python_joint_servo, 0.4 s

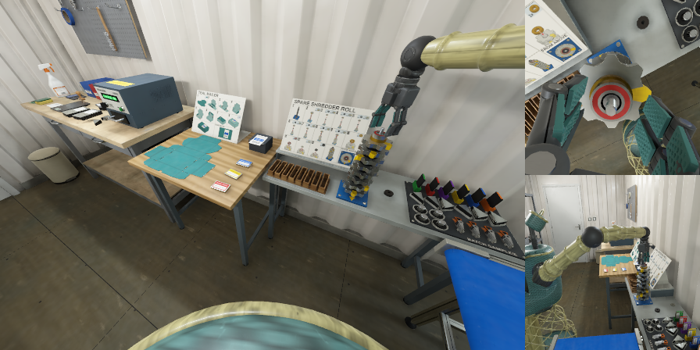R joints 141 40 37 84 -53 -81 -89, 807 -386 324, 1 0 -100, -93 -37 0, 67. Torso joints 557. Base. Camera 135 8 615, 76 8 -65, 11 -99 0
arm.servo_j([2.455, 0.704, 0.637, 1.463, -0.916, -1.419, -1.555])
arm.gripper.move(0.067)
torso.move(0.557)
base.move(0.000, 0.000, 0.000)

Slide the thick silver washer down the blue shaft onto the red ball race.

arm.servo_j([2.449, 0.722, 0.587, 1.362, -0.906, -1.443, -1.438])
arm.gripper.move(0.054)
